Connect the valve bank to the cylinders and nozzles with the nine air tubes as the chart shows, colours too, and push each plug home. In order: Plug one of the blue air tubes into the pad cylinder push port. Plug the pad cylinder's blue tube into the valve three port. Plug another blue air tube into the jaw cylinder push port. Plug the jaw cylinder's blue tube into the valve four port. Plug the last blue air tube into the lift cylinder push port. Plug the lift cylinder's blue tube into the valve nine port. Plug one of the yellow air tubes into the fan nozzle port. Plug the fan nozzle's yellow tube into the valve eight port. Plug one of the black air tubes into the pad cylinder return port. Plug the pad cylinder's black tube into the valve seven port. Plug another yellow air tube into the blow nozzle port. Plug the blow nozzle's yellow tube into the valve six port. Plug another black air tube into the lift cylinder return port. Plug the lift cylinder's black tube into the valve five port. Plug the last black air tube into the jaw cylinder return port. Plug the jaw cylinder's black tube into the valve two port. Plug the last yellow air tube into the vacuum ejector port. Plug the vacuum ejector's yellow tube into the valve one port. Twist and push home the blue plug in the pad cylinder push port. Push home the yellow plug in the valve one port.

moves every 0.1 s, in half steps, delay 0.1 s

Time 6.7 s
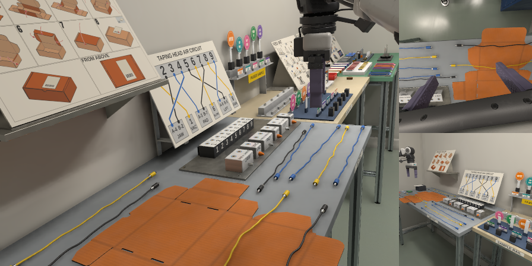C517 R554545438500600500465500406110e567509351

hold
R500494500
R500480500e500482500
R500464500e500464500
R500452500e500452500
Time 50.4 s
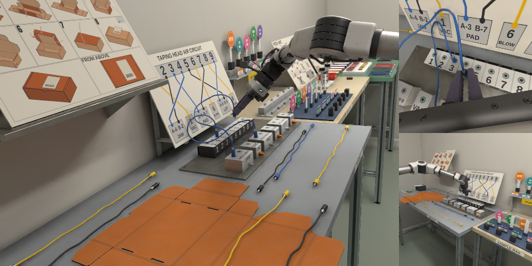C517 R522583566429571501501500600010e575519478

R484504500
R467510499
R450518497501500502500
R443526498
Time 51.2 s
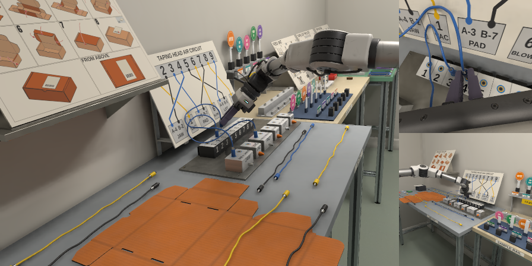C517 R510593566429570501501500600010e575528480

R500532500
R500528500
R500532500
R500534500
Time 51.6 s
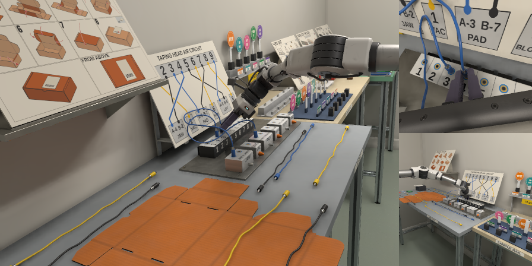C517 R510596566427568501501499600010e575530481

hold
R500530500
R500510500
R500498500
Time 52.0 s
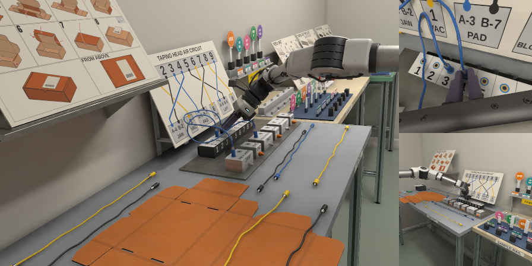C517 R510597566428569501501500600010e575531481

R500496500
hold
hold
R498496501500500500512
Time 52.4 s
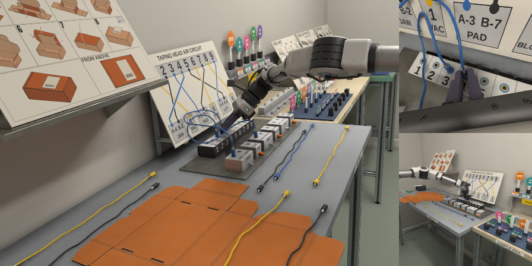C517 R510597566429570501501500600010e575530481

hold
hold
hold
hold
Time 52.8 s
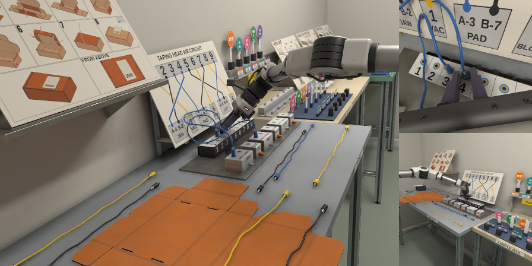C517 R510597566429570501501500600022e575530481

hold
R504496500
R512488497
R525470499
R539448500501500497500
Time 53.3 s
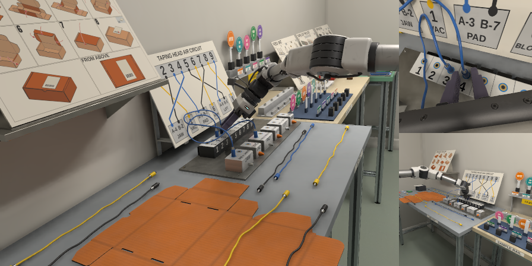C517 R512595566429570501501500600022e575528480

R554424501499500494500
R564406499499500491500
R572398500498502489500
R574398500498506489500
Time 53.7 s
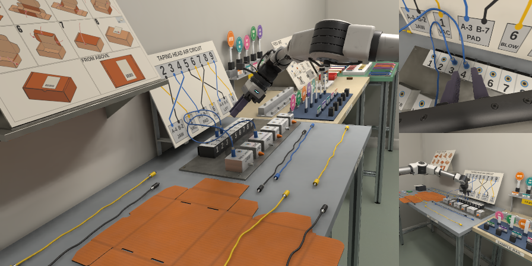C517 R525576566432574502502500600022e575516476

R580412506499516491500
R589432513499532494500
R598456521499552498500e488476456
R607476528501570502500e480492447
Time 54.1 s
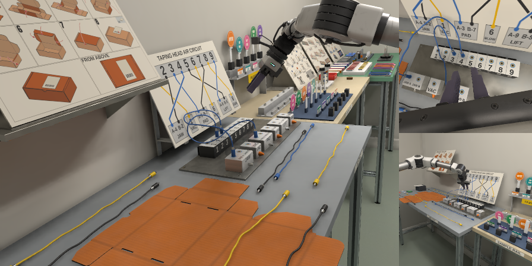C517 R540562568437576512518500598022e574506469

R610496533502580503500
R610508538503584505500
R603526537505588504500
R595546535504590502500
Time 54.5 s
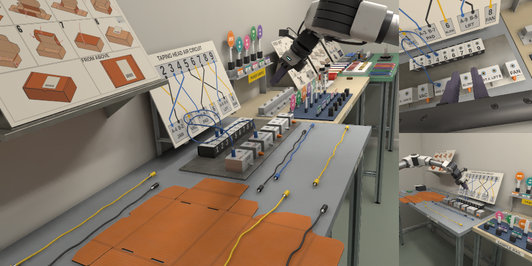C517 R566563575454574549574500568022e570507459

R584568532505588501500
R575586530507588500500
R572594528507582500500e483570487
R567592528507568500500e493564511
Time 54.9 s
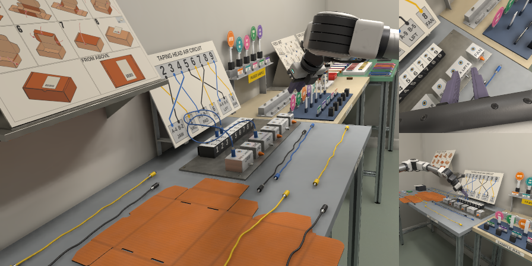C517 R580577580486572568598500520022e566520453

R566582526504548500500e499556526
R558568524502530499500e503544529
R545550518502514499500
R530532512
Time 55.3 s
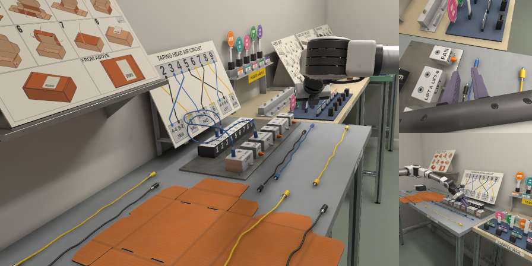C517 R593593585508571570599500489022e566530459

R517516506
R508506502
hold
hold
